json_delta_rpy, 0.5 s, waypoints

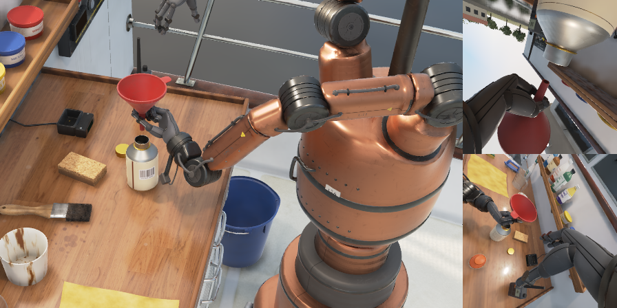R 381 -369 375, 0 0 -100, 100 0 0, 81, tips 13 -10 103, 18 89 104, 3 90 105, -11 90 102. L 554 -284 228, 69 -62 38, 67 75 0, 0, tips 13 -35 103, 14 -42 104, 5 -38 53, -8 -36 47. Camera 1253 985 1391, -46 -59 -66, -82 57 6

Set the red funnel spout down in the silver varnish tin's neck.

{"right": {"position": {"x": -0.1, "y": 0.2, "z": 0.1}}, "left": {"position": {"x": 0.6, "y": -1.4, "z": -33.3}, "rotation": {"roll": 0.0, "pitch": 0.1, "yaw": 0.0}, "thumb": {"thumb_x": 6.0, "thumb_y": -22.0, "thumb_z": -11.0}, "index": {"index_x": 5.0, "index_y": 22.1, "index_z": -12.2}, "middle": {"middle_x": 0.0, "middle_y": 0.0, "middle_z": -0.1}, "ring": {"ring_x": 0.0, "ring_y": 0.6, "ring_z": 0.4}}}
